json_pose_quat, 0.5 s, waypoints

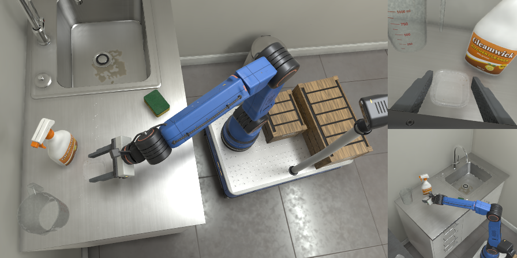R 1022 101 968, 77 -10 -63, -12 -99 0, 75. Camera 849 400 2037, -18 -31 -93, -96 27 9
{"arm": {"position": [1.022, 0.101, 0.968], "rotation": [0.028, 0.901, -0.055, 0.429], "gripper": 0.075}}

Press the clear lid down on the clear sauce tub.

{"arm": {"position": [1.023, 0.101, 0.968], "rotation": [0.029, 0.900, -0.054, 0.431], "gripper": 0.066}}
